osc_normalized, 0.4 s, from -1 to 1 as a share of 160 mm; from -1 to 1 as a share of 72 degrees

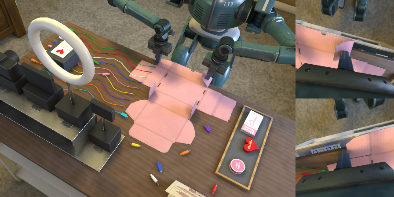R 347 -165 12, 0 -1 -100, 6 100 -1, 0. L 358 104 44, 0 -13 -99, 4 99 -13, 0. Base. Camera 1312 189 1007, -57 -23 -79, -44 89 6

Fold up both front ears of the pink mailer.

[0.004, 0.026, 0.000, 0.000, 0.000, 0.000, 1.00, 0.000, -0.044, -0.148, -0.024, 0.001, -0.007, 0.99, 0.000, 0.000, 0.000]
